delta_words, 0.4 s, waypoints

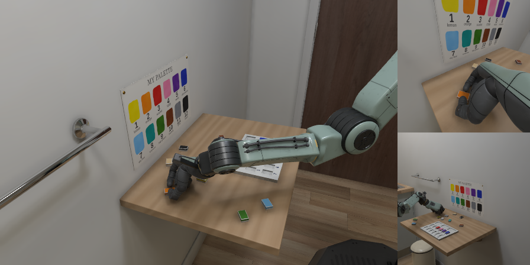R -106 566 667, -52 85 -8, -16 0 99, 7, tips 22 36 129, 24 72 130, 8 52 90, -14 48 80. Base. Camera 1375, -2 48 87, 100 3 0

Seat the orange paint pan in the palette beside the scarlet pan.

R right 0 close 4t500503499i501496499m500500498r500500498
